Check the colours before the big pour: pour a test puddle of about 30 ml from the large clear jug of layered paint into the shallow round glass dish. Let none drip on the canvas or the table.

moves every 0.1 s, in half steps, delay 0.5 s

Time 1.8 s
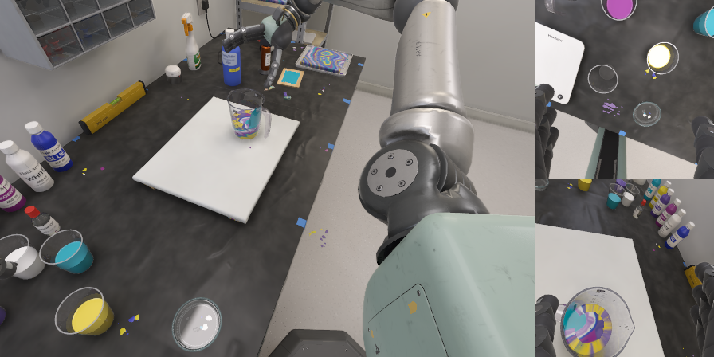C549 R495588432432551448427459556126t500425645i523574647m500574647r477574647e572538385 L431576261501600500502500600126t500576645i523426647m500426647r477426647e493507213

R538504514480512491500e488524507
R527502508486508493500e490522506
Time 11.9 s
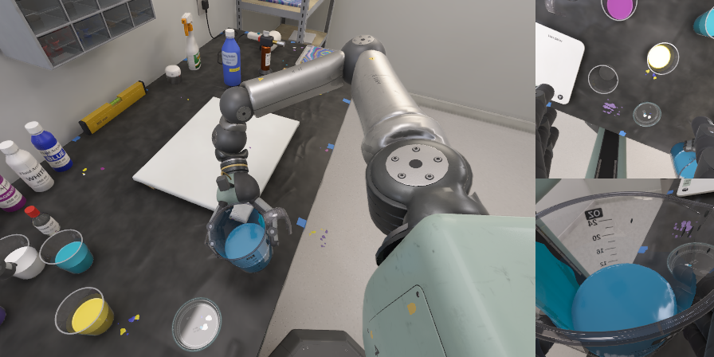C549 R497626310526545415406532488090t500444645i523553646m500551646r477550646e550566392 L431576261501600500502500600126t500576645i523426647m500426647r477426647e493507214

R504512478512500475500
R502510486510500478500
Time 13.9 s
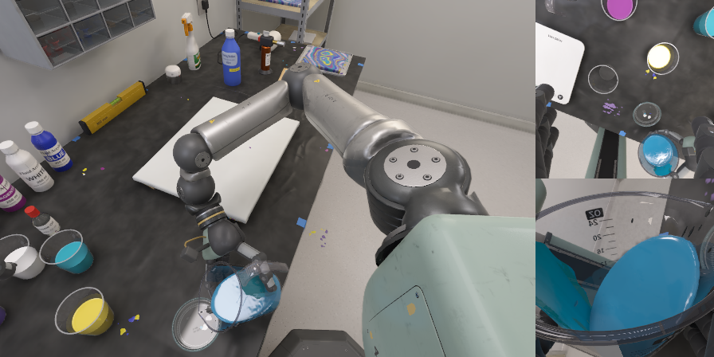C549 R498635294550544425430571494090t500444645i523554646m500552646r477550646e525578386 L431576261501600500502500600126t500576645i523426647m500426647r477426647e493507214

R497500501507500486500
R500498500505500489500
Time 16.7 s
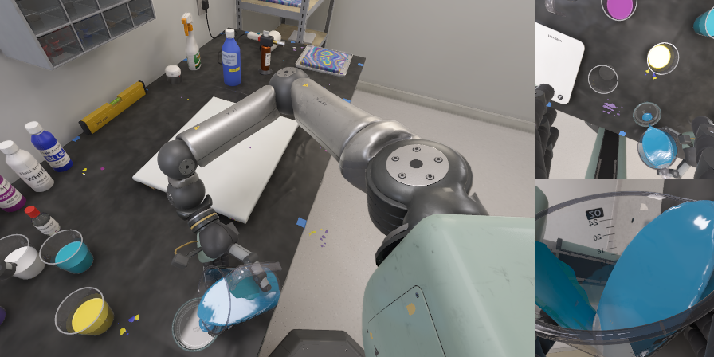C549 R497635294557540429443582501090t500445645i523554646m500552646r477550646e518579383 L431576261501600500502500600126t500576645i523426647m500426647r477426647e493507214

R502498496503500495500i500495501m500492501
hold
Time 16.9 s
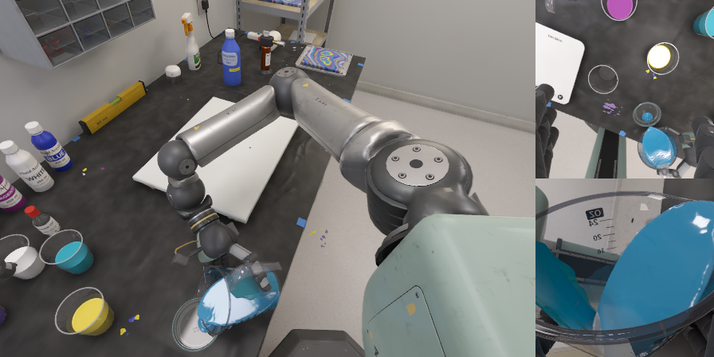C549 R497635294557540429443582501090t500445645i523554646m500552646r477550646e518579383 L431576261501600500502500600126t500576645i523426647m500426647r477426647e493507214

hold
hold
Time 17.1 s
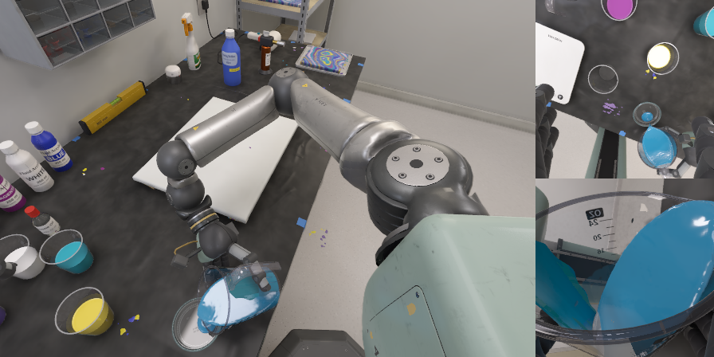C549 R497635294558539429445584502090t500445645i523554646m500552646r477550646e517579383 L431576261501600500502500600126t500576645i523426647m500426647r477426647e493507214

hold
R501496498
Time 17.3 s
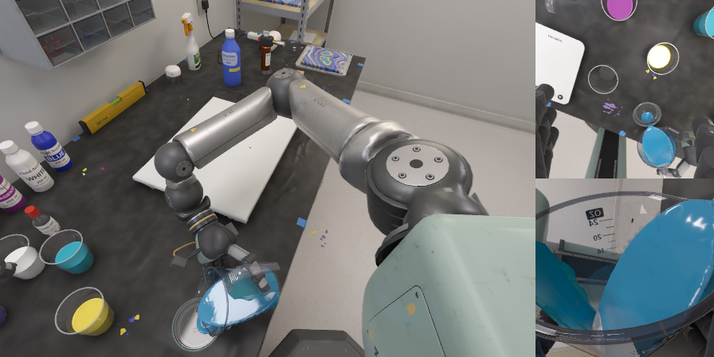C549 R497635294559539430447585502090t500445645i523554646m500552646r477550646e516580382 L431576261501600500502500600126t500576645i523426647m500426647r477426647e493507214

hold
hold
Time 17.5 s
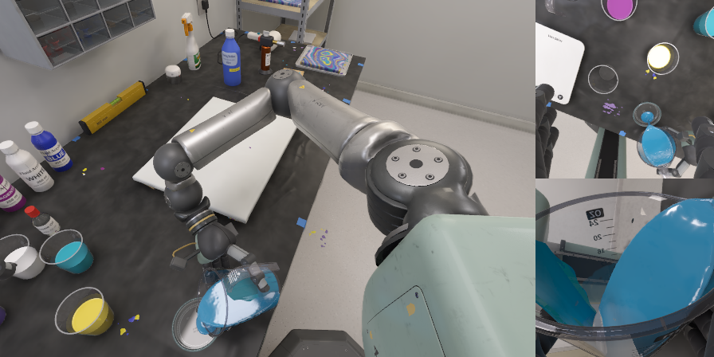C549 R497635294560539430448585502090t500445645i523554647m500552647r477550646e516580382 L431576261501600500502500600126t500576645i523426647m500426647r477426647e493507214

hold
hold
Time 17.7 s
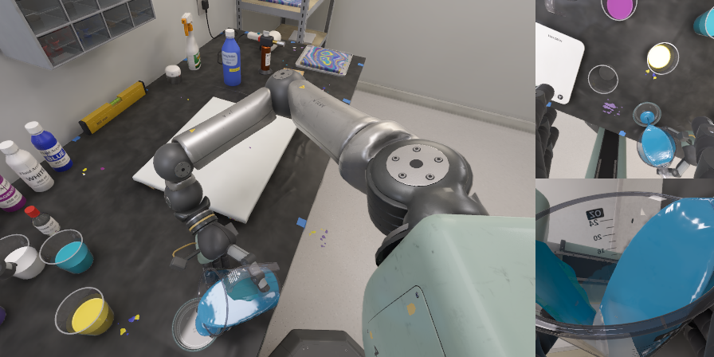C549 R497635294559539430448585502090t500445645i523554647m500552647r477550646e516580382 L431576261501600500502500600126t500576645i523426647m500426647r477426647e493507214

hold
hold
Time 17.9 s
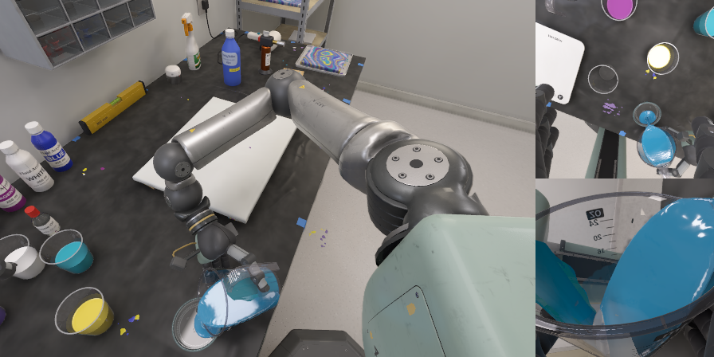C549 R497635294559539430448585502090t500445645i523554647m500552647r477550646e516580382 L431576261501600500502500600126t500576645i523426647m500426647r477426647e493507214

hold
hold
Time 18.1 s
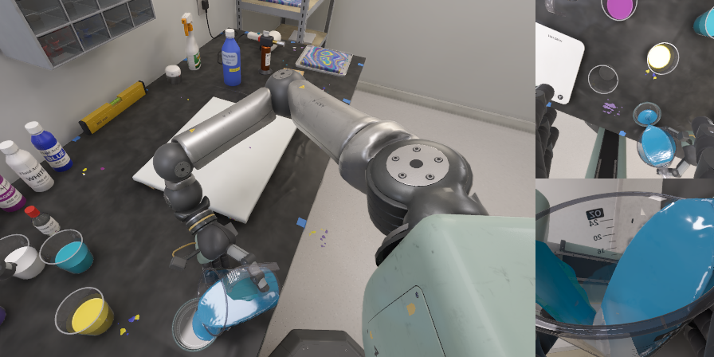C549 R497635294559539430448585502090t500445645i523554647m500552647r477550646e516580382 L431576261501600500502500600126t500576645i523426647m500426647r477426647e493507214

hold
hold
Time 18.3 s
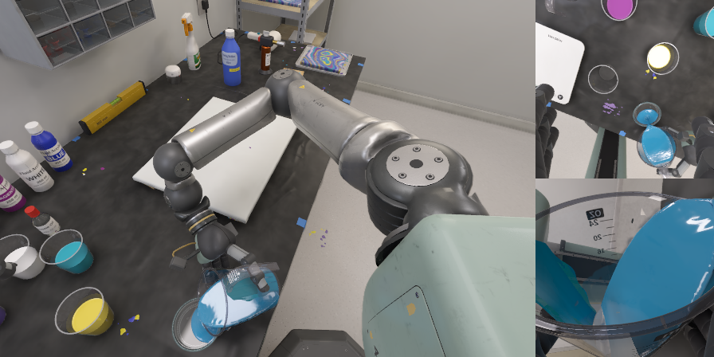C549 R497635294559539430448585502090t500445645i523554647m500552647r477550646e516580382 L431576261501600500502500600126t500576645i523426647m500426647r477426647e493507214

R503496499493500514500
R503496499488500530500
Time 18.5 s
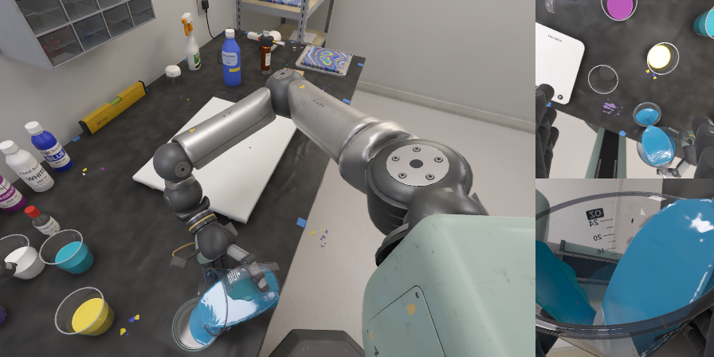C549 R497635294559539430448585502090t500445645i523554647m500552647r477550646e516580382 L431576261501600500502500600126t500576645i523426647m500426647r477426647e493507214

R503496499487500532500t500509500m500493500
R499494497489500528500
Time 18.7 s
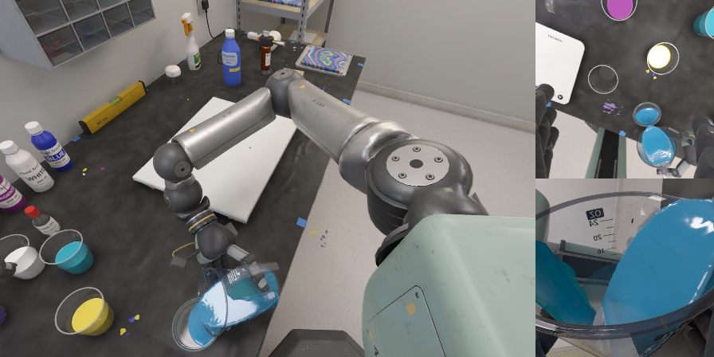C549 R497635294559539430448585502090t500445645i523554647m500552647r477550646e516580382 L431576261501600500502500600126t500576645i523426647m500426647r477426647e493507214

R497494496491500520500
R497496496494500513500
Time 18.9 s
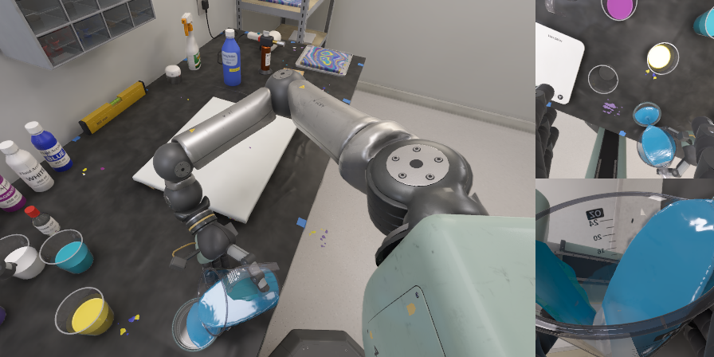C549 R497635294558540429444583501090t500445645i523554647m500552647r477550646e517579383 L431576261501600500502500600126t500576645i523426647m500426647r477426647e493507214

R499496497497500507500
R501496498498500504500
